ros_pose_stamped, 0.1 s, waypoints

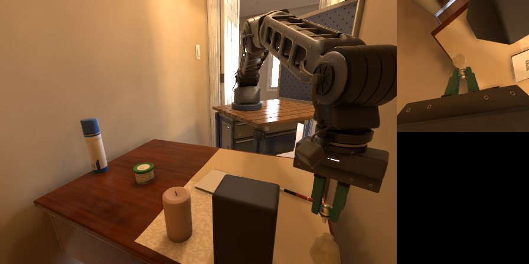R 565 821 120, 0 -1 -100, 42 -91 1, 17. Camera 855 1004 361, -30 -90 -31, -94 33 -5
pose: {position: {x: 0.5652, y: 0.8210, z: 0.1199}, orientation: {x: 0.977, y: 0.215, z: 0.000, w: 0.004}}
gripper: {position: 0.0169}

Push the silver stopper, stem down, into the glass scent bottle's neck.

pose: {position: {x: 0.5619, y: 0.8326, z: 0.1095}, orientation: {x: 0.977, y: 0.211, z: 0.001, w: 0.001}}
gripper: {position: 0.0002}
